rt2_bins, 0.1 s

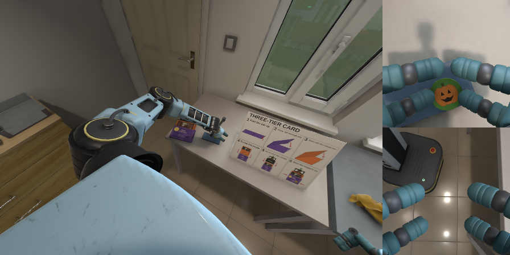R 360 -270 233, -17 60 -78, 96 28 0, 34, tips 19 -25 109, 19 25 109, -19 25 110, -19 -25 110. L 574 280 46, 47 1 -88, 4 -100 0, 4, tips 19 11 106, 19 -9 105, -19 -19 110, -19 19 109. Base. Head 46 52. Camera 105 54 744, 43 45 -79, 72 -69 0

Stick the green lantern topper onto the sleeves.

0 128 128 128 128 128 128 179 128 128 128 128 128 128 128 128 128 128 128 128 122 136 128 128 128 130 246 128 128 128 128 128 128 128 128 128 128 128 128 128 128 128 128 128
